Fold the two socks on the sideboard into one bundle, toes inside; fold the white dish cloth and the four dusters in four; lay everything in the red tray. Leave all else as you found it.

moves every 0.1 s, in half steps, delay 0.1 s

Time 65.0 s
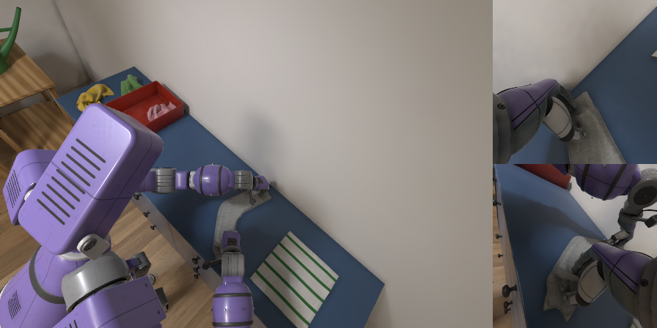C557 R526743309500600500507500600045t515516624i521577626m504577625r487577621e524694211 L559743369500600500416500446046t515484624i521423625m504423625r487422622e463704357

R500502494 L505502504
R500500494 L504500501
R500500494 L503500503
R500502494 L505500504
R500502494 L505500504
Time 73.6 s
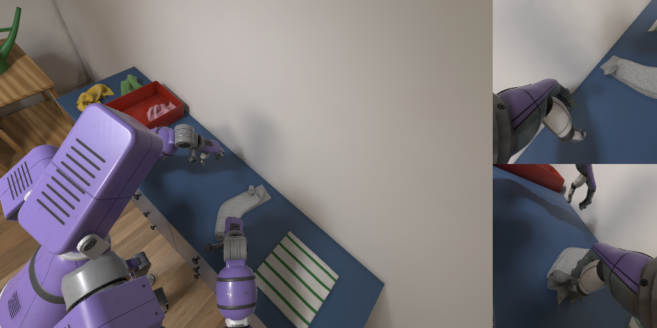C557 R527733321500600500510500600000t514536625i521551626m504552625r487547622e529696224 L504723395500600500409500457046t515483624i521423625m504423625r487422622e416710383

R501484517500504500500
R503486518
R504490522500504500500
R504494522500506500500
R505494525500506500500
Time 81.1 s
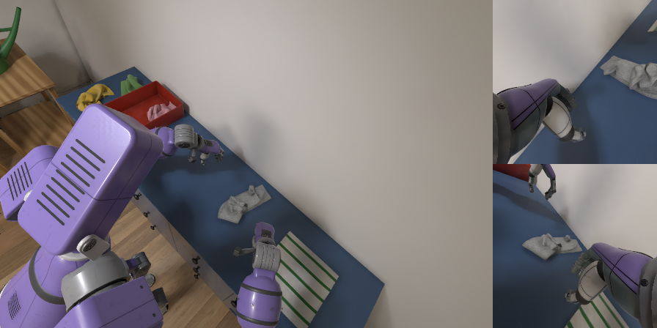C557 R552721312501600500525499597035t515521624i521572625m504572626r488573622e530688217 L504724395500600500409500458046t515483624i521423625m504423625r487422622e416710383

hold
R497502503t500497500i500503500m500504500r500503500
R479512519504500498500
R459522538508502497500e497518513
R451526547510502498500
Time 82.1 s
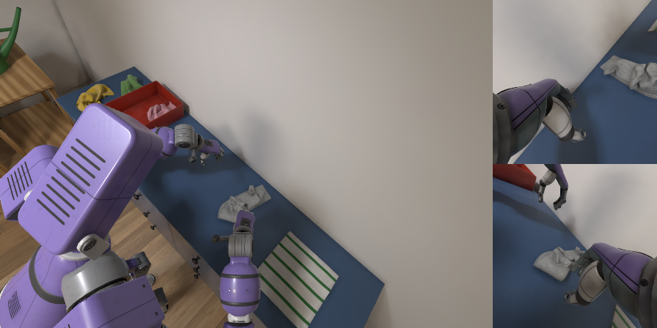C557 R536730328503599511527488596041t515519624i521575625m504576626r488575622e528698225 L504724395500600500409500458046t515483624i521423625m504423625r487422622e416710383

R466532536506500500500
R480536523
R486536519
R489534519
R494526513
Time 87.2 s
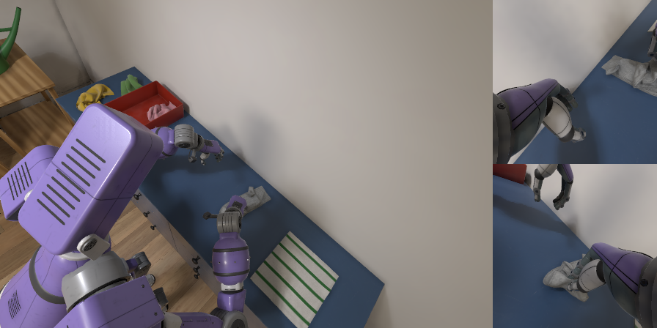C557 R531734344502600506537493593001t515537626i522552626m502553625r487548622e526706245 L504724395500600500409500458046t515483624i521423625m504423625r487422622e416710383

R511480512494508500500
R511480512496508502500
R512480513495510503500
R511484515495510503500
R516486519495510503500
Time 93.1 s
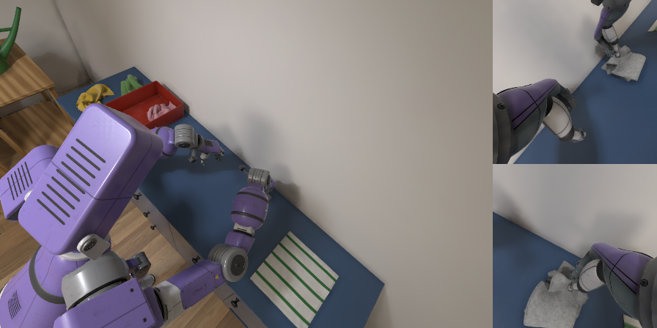C557 R558733367486598489576518562000t514537626i522552626m502553625r487548622e523690286 L504724395500600500409500458046t515483624i521423625m504423625r487422622e416710383

R507520504501502498500
R507520504500504500500
R506520505500504500500
R506518505
R503512503500502500500
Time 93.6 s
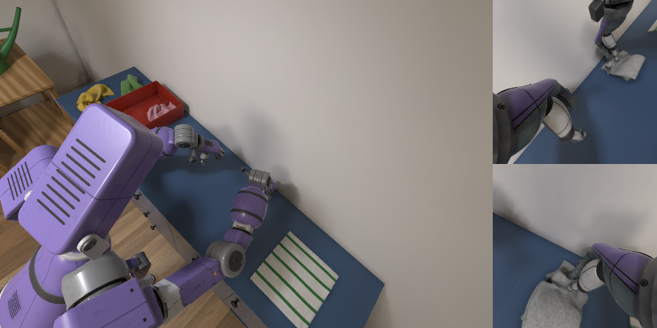C557 R560739369486598489578518560000t514537626i522552626m502553625r487548622e522690288 L504724395500600500409500458046t515483624i521423625m504423625r487422622e416710383

hold
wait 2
Ri497477489
Rt505530487i498486494m502496497r500504500
Rt502507496i499503499m502507499r500514501
Rt502490498i500514500m501512499r500516501
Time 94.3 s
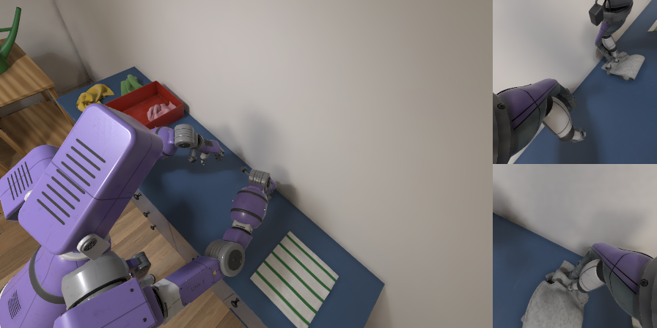C557 R560739369486598489578518560001t514537626i521553626m503554625r487551622e521690289 L504724395500600500409500458046t515483624i521423625m504423625r487422622e416711383

Rt501486499i499516499m501514500r501511499
Rt501484500i500515499m500511501r501508499
Rt500492500i500506499m500505501r500506499
Rt500499500i500501500m500500501r500504500
Ri500498500m500499500
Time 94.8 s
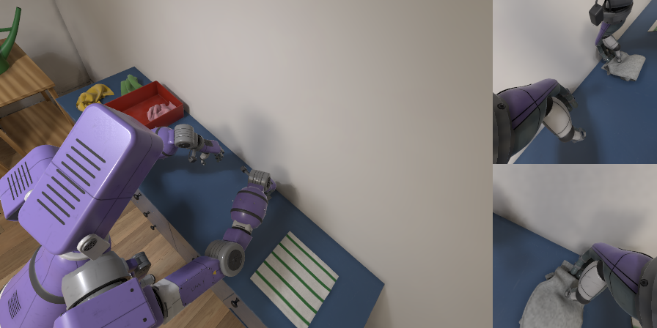C557 R560739369486598489578518560030t515524624i521569625m504569626r487569622e521690289 L504724395500600500409500458046t515483624i521423625m504423625r487422622e416711383

hold
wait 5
R500486500501500498500
R498472499503500497500
R498466496504500495500
R497466497
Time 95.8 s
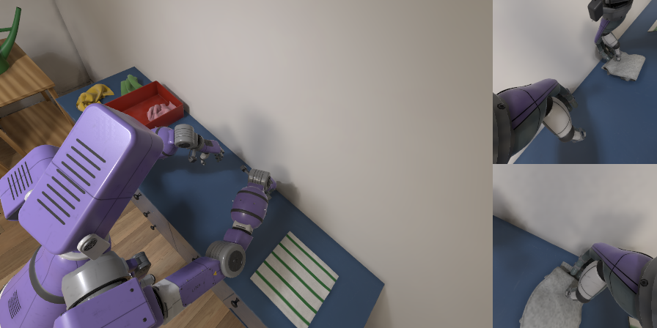C557 R560736369487599491579516560028t515525624i521568625m504569625r488569622e522690287 L504724395500600500409500458046t515483624i521423625m504423625r487422622e416711383

R497466497503500497500e512490489
R495466493504498495500e516492482
R492474464504494495500
R485480434503488497500
R483484419503484497500
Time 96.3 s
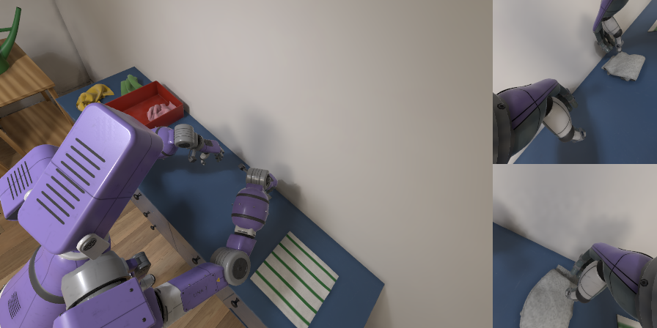C557 R558727363492599494577510563028t515525624i521568625m504569625r488569622e528692276 L504724395500600500409500458046t515483624i521423625m504423625r487422622e416710383

R483482416504482495500
R483482416505482497500
R483482419504482498500
R483482419503482497500
R484482417503484497500
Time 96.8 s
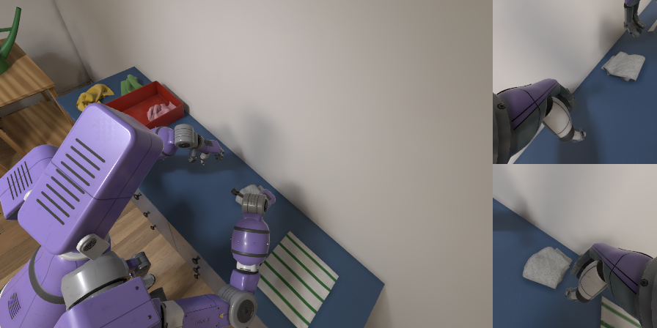C557 R554723344497600497568504574028t515525624i521568625m504569625r488569622e531697256 L504724395500600500409500458046t515483624i521423625m504423625r487422622e416710383

R483482419504484498500
R483484422503484497500
R489490451501490498500
R497496485
hold
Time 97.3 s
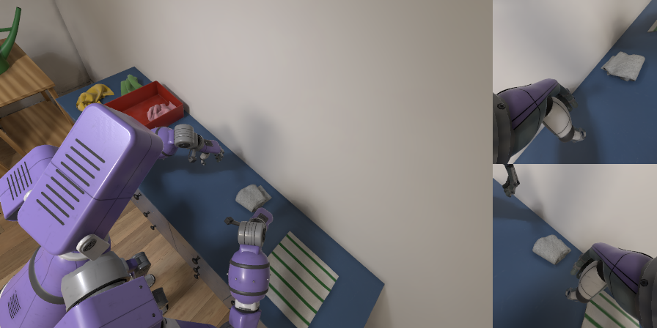C557 R550718324501600500557499582028t515525624i521568625m504569625r488569622e531696234 L504723395500600500409500458046t515483624i521423625m504423625r487422622e416710383

hold
hold
B500499500
B500496501
B500492502
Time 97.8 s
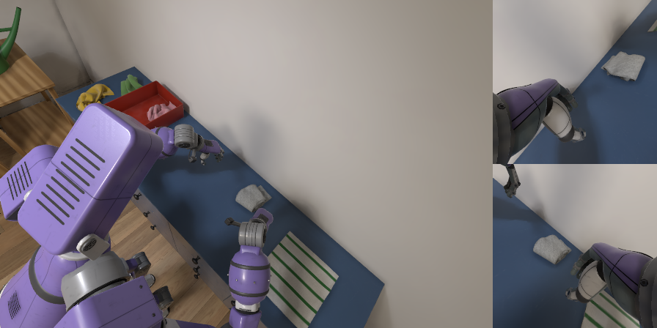C557 R551718324500600500557500582028t515525624i521568625m504569625r488569622e531696234 L504724395500600500409500457046t515483624i521423625m504423625r487422622e416710383

B500488503
B501485504
B501482505
B501479505
B501477506
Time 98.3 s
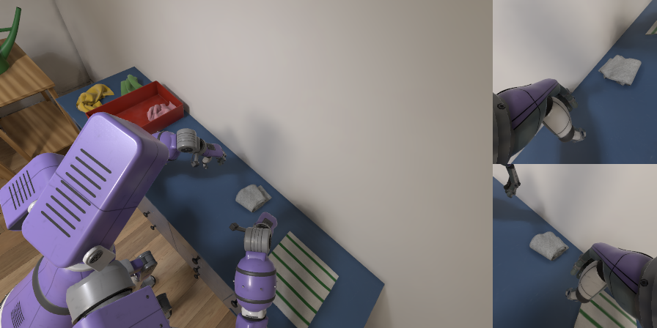C557 R555718320500600500556500583028t515525624i521568625m504569625r488569622e536696230 L507724390500600500410500456046t515483624i521423625m504423625r487422622e419710378

B501474507
B501472507
B501469507
B501467508
B501465509
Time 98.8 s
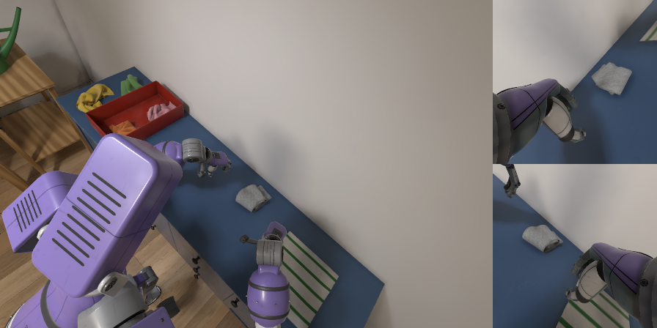C557 R563718311500600500554500584028t515525624i521568625m504569625r488569622e546696221 L514724380500600500411500454046t515483624i521423625m504423625r487422622e425710366

B501464510
B502464509
B502462510
B501462510
B501460510
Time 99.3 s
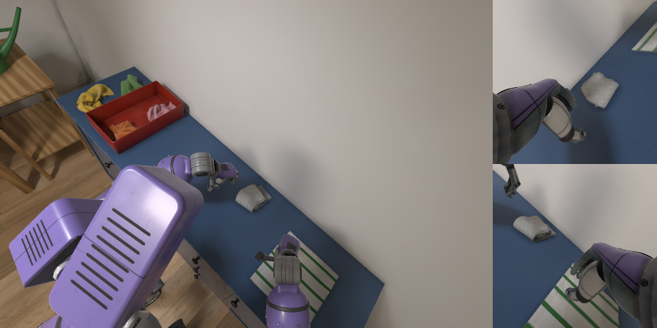C557 R574718301500600500551500586028t515525624i521568625m504569625r488569622e560696210 L522724367500600500413500451046t515483624i521423625m504423625r487422622e434710351

B502461510
B502461510
B501462509
B501462509
B502464509
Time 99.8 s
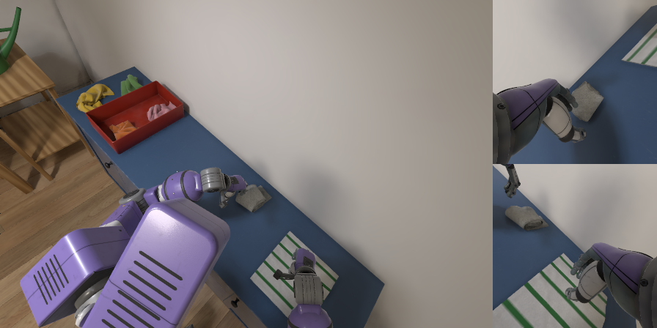C557 R586718289500600500548500588028t515525624i521568625m504569625r488569622e575696198 L532724354500600500415500448046t515483624i521423625m504423625r487422622e444710334

B502465509
B501466509
B501468508
B501471508
B501473507
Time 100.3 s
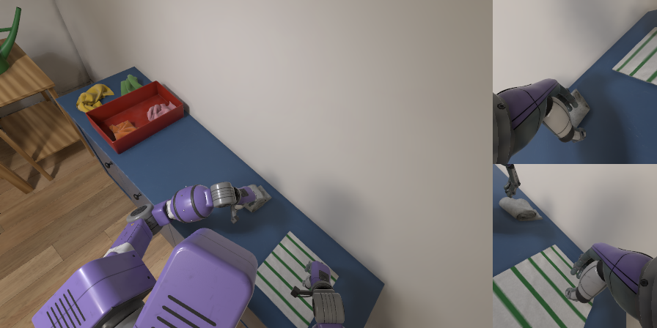C557 R598718279500600500544500590028t515525624i521568625m504569625r488569622e592696187 L541723342500600500417500444046t515483624i521423625m504423625r487422622e456710317

B501475506
B501478505
B501481505
B500484505
B500487504
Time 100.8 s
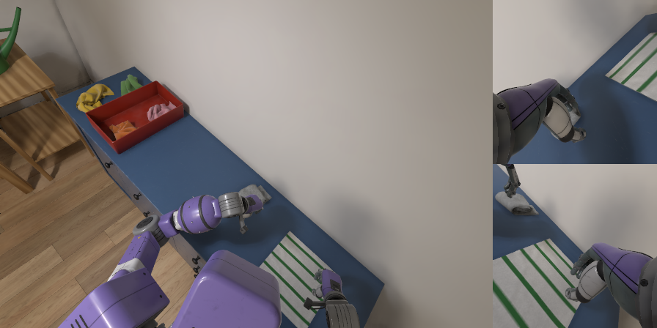C557 R604718274500600500543500590028t515525624i521568625m504569625r488569622e599696182 L547724336500600500418500443046t515483624i521423625m504423625r487422622e461710310

B500490502
B501493501
hold
hold
hold
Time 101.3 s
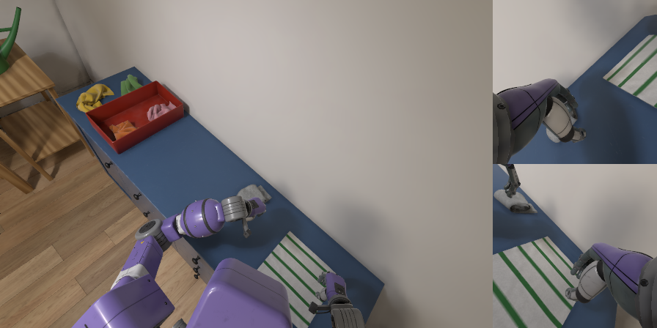C557 R607718272500600500542500591028t515525624i521568625m504569625r488569622e603696180 L549724334500600500418500442046t515483624i521423625m504423625r487422622e464710307

R498500499
hold
hold
hold
R519512509500506500500t500497500i500503500m500503500r500503500 L531510495500496500500t500496500i500503500m500503500r500503500
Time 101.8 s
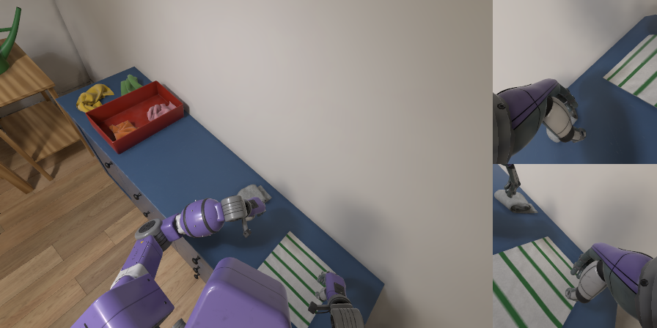C557 R606718272500600500542500591028t515525624i521568625m504569625r488569622e603696180 L549724334500600500418500442046t515483624i521423625m504423625r487422622e464710307

R540526518500512500500 L561520487500492500500t500495500i500505500m500504500r500505500
R548532523500514500500m500502500 L575524483500490500500t500495500m500504500r500505500
R548532523500514500500 L577522485500490500500i500501500m499500500
R545530521501514498500 L573522486500492500500t501488498i500506499m500503500
R547530522501514498500 L574522485501492498500t500498500i500501500m500501500
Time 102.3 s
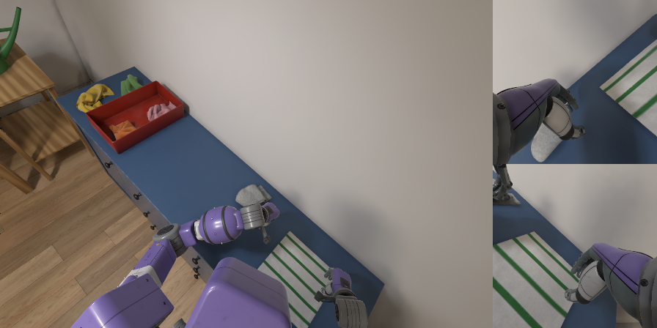C557 R617726277499600499552501586034t515522624i521571625m504571625r488572622e602698184 L565729331500600499423499436036t515478624i521427625m504426625r487428622e477712304

R547530522500514500500 L574522485501490498500t500491498i500506499m500504499
R547530522501514498500 L574522485501490498500t499505501i500498501m500501501
R547530522501514498500 L574524485500492500500m500500501
R545530521501514498500 L574522485500492500500
R547530522501514498500 L574522485501490498500i500499500
